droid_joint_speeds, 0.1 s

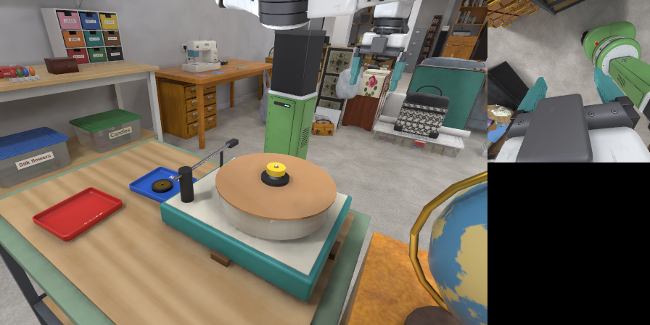R joints -52 81 -83 105 -97 99 -24, 216 421 1079, 0 0 -100, 0 -100 0, 94. Torso joints 508. Base. Camera 998 626 1208, -67 -57 -47, -66 75 4

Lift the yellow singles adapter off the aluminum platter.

[-0.01, 0.00, 0.00, 0.00, 0.00, 0.00, 0.01, 0.00, 0.000, 0.055, 0.021, 0.00]
